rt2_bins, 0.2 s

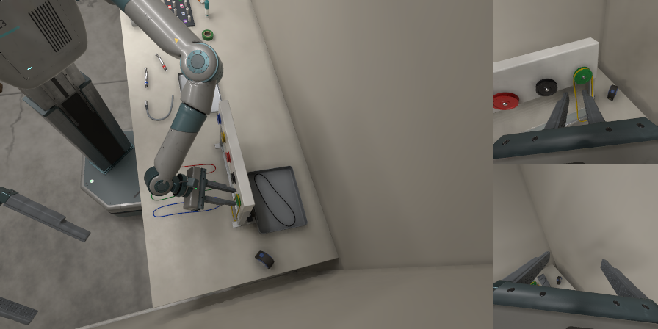R 649 -323 1461, 90 19 -39, 10 -96 -25, 128. L 744 49 1045, 68 49 -54, 58 -82 0, 34. Base. Camera 849 -178 1949, -14 36 -92, 80 59 11

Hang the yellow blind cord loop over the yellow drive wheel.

0 128 128 128 128 128 128 0 128 128 128 128 128 129 195 128 128 128
